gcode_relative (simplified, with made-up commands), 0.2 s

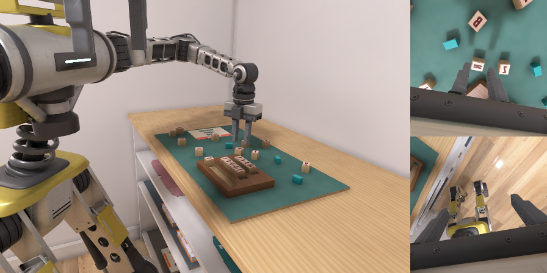R 301 -163 361, 0 0 -100, 0 -100 0, 110. L 402 358 63, 0 0 -100, 94 -35 0, 30. Base. Camera 499 -483 365, -24 91 -33, 97 26 2

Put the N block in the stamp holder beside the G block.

T2 G91 G1 X0.0 Y0.2 Z-8.1
